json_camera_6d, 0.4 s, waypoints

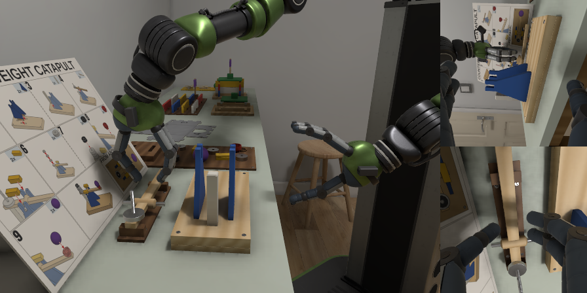R -133 50 624, 10 95 30, 99 -8 -10, 31, tips 0 -25 145, 12 24 147, -12 24 147. L 150 35 638, -100 1 8, 3 95 31, 126, tips 0 75 145, 12 -74 147, -12 -74 147. Base. Camera 1069, 0 -95 -31
{"right": {"position": [-0.133, 0.050, 0.624], "rotation": [0.071, -0.311, 0.948, 0.992, -0.076, -0.099], "gripper": 0.031, "thumb": [0.000, -0.025, 0.145], "index": [0.012, 0.024, 0.147], "middle": [-0.012, 0.024, 0.147]}, "left": {"position": [0.150, 0.035, 0.638], "rotation": [0.069, -0.311, 0.948, 0.033, 0.950, 0.310], "gripper": 0.126, "thumb": [0.000, 0.075, 0.145], "index": [0.012, -0.074, 0.147], "middle": [-0.012, -0.074, 0.147]}, "base": [0.000, 0.000, 0.000]}

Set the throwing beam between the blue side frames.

{"right": {"position": [-0.133, 0.063, 0.627], "rotation": [0.071, -0.311, 0.948, 0.992, -0.076, -0.099], "gripper": 0.032, "thumb": [0.000, -0.025, 0.145], "index": [0.012, 0.024, 0.147], "middle": [-0.012, 0.024, 0.147]}, "left": {"position": [0.150, 0.035, 0.638], "rotation": [0.069, -0.312, 0.948, 0.034, 0.950, 0.310], "gripper": 0.126, "thumb": [0.000, 0.075, 0.145], "index": [0.012, -0.074, 0.147], "middle": [-0.012, -0.074, 0.147]}, "base": [0.000, 0.000, 0.000]}
